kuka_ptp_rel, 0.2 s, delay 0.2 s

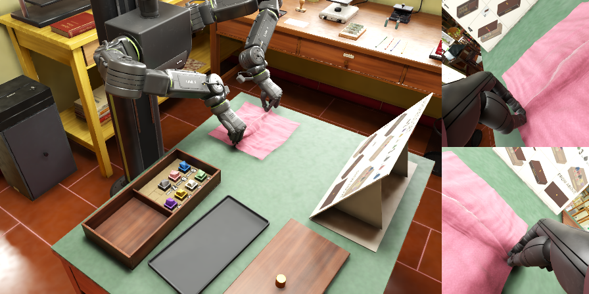R joints 113 37 -124 123 54 -64 100, 495 -110 840, 0 0 -100, 100 -3 0, 0, tips 9 35 105, 14 43 105, 5 37 53, -8 36 47, -18 35 43. L joints 113 36 -124 122 55 -62 96, 499 107 839, 0 0 -100, -100 3 0, 0, tips 11 -26 104, 16 -32 101, 5 -38 53, -8 -36 47, -18 -35 43. Torso joints 594. Base. Camera 1008 -937 1630, -44 63 -64, 82 57 0

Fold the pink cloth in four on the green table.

R: PTP_REL {A1 -0.04, A2 0.03, A3 0.05, A4 0.01, A5 -0.02, A6 -0.04, A7 -0.02}
L: PTP_REL {A1 0.04, A2 -0.06, A3 0.13, A4 0.02, A5 0.14, A6 -0.11, A7 -0.02}
